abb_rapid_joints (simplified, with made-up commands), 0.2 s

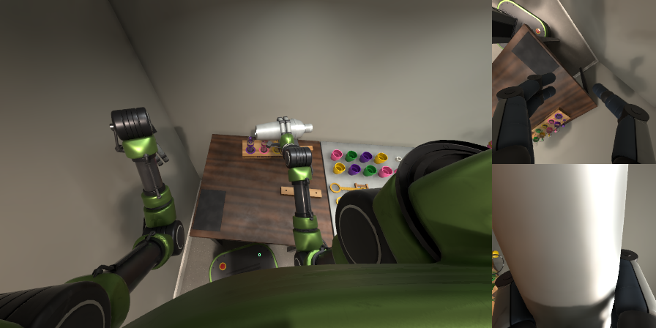R joints 11 -12 125 2 -63 -2, 587 -312 289, 99 -15 0, 0 0 100, 35, tips 0 -36 143, 12 16 143, -12 17 143. L joints -8 19 124 -22 -106 -160, 537 197 322, 0 0 -100, 90 43 1, 56, tips 0 37 146, 12 -35 146, -12 -35 146. Torso joints 716. Base. Head -15 60. Camera 99 -21 884, 48 -13 -87, -27 -96 0
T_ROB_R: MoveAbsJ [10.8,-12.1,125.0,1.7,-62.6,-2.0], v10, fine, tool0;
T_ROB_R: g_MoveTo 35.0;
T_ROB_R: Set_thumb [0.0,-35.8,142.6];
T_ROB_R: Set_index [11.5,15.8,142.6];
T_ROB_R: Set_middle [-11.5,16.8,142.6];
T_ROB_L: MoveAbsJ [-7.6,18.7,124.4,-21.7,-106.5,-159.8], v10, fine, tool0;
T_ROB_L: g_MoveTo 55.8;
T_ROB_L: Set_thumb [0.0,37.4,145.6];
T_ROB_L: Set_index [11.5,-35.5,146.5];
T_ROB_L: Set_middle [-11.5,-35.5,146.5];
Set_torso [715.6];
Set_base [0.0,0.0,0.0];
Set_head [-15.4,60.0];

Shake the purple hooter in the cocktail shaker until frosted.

T_ROB_R: MoveAbsJ [0.4,-11.6,125.0,0.2,-63.7,0.0], v400, fine, tool0;
T_ROB_R: g_MoveTo 20.4;
T_ROB_R: Set_thumb [0.0,-0.3,131.7];
T_ROB_R: Set_index [11.5,-9.4,132.0];
T_ROB_R: Set_middle [-11.5,-13.0,128.7];
T_ROB_L: MoveAbsJ [-7.5,18.7,124.4,-21.6,-106.4,-159.8], v10, fine, tool0;
T_ROB_L: g_MoveTo 55.9;
T_ROB_L: Set_thumb [0.0,37.4,144.9];
T_ROB_L: Set_index [11.5,-36.4,146.4];
T_ROB_L: Set_middle [-11.5,-36.4,146.4];
